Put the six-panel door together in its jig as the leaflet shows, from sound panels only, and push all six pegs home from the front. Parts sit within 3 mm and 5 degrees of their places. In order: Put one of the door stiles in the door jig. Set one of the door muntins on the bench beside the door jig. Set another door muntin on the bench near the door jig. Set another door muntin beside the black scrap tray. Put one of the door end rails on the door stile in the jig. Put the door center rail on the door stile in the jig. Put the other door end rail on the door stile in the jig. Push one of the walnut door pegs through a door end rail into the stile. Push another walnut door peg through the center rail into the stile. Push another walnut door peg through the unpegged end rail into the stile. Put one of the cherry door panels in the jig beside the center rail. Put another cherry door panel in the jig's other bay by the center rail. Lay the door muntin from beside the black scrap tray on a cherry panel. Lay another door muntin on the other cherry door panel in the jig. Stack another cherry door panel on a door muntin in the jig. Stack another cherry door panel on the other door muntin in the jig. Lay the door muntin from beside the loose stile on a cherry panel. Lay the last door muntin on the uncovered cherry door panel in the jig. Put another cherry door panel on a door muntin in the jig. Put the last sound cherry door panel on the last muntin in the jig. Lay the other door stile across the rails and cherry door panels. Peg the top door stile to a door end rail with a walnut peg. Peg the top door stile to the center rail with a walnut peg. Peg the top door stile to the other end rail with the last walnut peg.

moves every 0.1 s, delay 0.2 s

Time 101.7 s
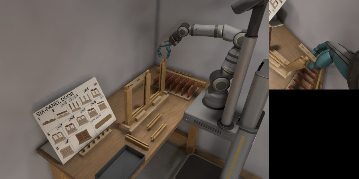C535 R550664578499600498418500557036t513515604i518563605m503563605e645618532

R494488521
R496492515
R497496509
hold
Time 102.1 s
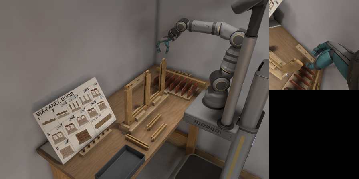C535 R549659583499600498418500557037t513514605i518564606m503564605e641617533

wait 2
R500500501
hold
Rt500498500i499503500m500496499
Rt500490501i498512501m500484489
Rt500481500i496520500m501477476
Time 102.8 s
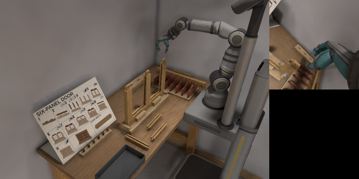C535 R548658585499600498418500557037t513514605i518564606m503564605e639617534

Rt500478498i496520498m502478463
Rt500483498i497514497m502489470
Rm501496481
hold
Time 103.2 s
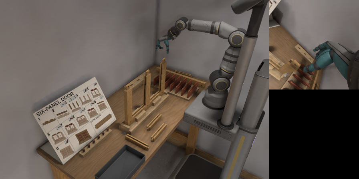C535 R548658585499600498418500557050t513499605i515583606m504541582e639617534

Rm500499497
hold
B499503500
B498509500
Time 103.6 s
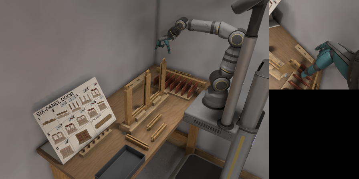C535 R548658585499600498418500557060t513490603i513588604m505537563e639617534

B496516500
B494524500
B491531500
B489538501
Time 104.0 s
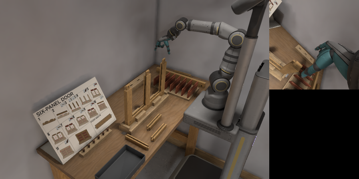C535 R547658582499600498418500557060t513489603i513588604m505536563e638617530

B488545501
B487551500
B485555500
B484560501
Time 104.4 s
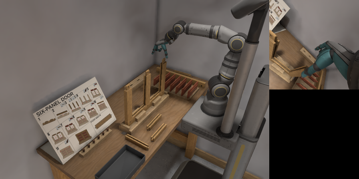C535 R542658570499600498417500556060t513489603i513588604m505536563e632617515

B483564501
B482567500
B481569500
B481570501
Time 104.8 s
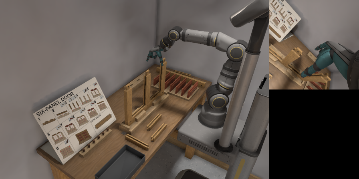C535 R532658543499600498417500556060t513489603i513588604m505536563e622617491

B481571501
B482570501
B482569501
B482568500
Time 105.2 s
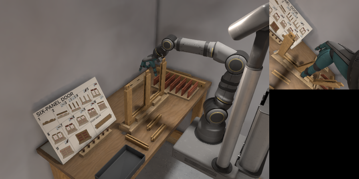C535 R522658517499600498417500556060t513489603i513588604m505536563e611617462

B482565500
B484561501
B485556501
B486552500
